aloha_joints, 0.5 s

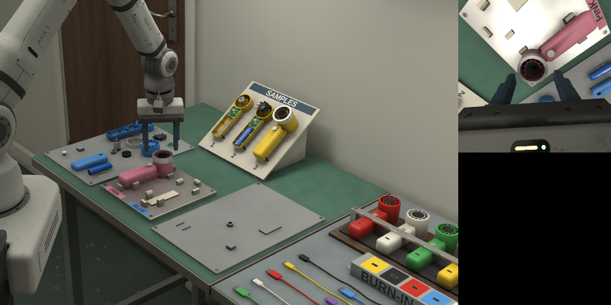R joints 35 43 105 0 32 138, 488 -306 85, 0 0 -100, -12 99 0, 62. Torso joints 550. Base. Camera -1230 -451 942, 89 -1 -45, 0 -100 2
[0.619, 0.746, 1.840, -0.004, 0.555, 2.401, 0.56, 0.550, 0.000, 0.000, 0.000]

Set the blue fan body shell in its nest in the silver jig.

[0.504, 0.820, 1.677, -0.006, 0.642, 1.865, 0.41, 0.550, 0.000, 0.000, 0.000]
